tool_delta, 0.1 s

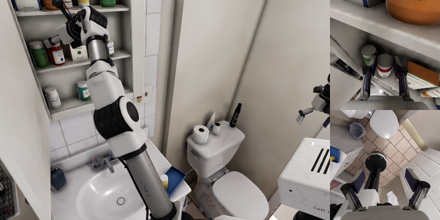R 658 505 636, 0 100 0, 98 0 -18, 96. L -379 262 722, -80 46 40, 45 0 89, 41. Camera 1867, 4 60 80, 100 -7 0

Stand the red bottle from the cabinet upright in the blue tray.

R500500500500500500500 L501500499500500499491
